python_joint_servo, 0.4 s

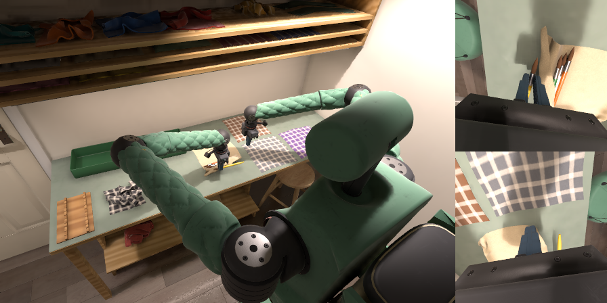R joints 91 50 -110 102 86 -71 -32, 772 -284 107, 0 0 -100, -100 9 0, 0. L joints 88 17 -113 95 86 -67 -20, 732 -74 52, 0 1 -100, 99 -16 0, 11. Torso joints 707. Base. Camera -77 426 1045, 61 -41 -68, -52 -85 4
right.servo_j([1.581, 0.873, -1.912, 1.781, 1.497, -1.238, -0.559])
right.gripper.move(0.000)
left.servo_j([1.541, 0.300, -1.970, 1.656, 1.495, -1.171, -0.354])
left.gripper.move(0.011)
torso.move(0.707)
base.move(0.000, 0.000, 0.000)

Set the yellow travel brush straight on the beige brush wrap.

right.servo_j([1.587, 0.875, -1.910, 1.785, 1.502, -1.244, -0.559])
left.servo_j([1.579, 0.300, -1.962, 1.643, 1.543, -1.178, -0.366])
left.gripper.move(0.009)
torso.move(0.701)
